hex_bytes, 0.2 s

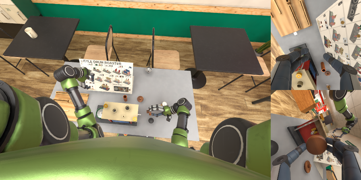R 116 832 193, -99 12 -1, -11 -94 33, 47, tips 0 -32 145, 12 33 146, -12 33 147. L -320 713 369, 0 100 0, 49 0 87, 38, tips 0 28 145, 12 -27 146, -12 -27 146. Base. Camera 957, 0 91 41, 100 0 0

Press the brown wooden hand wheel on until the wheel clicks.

83F72D85F7727BD80BBDB8008008008008008008007F27F97FF7F97FE800800800B28800800800800800800800800800800800800
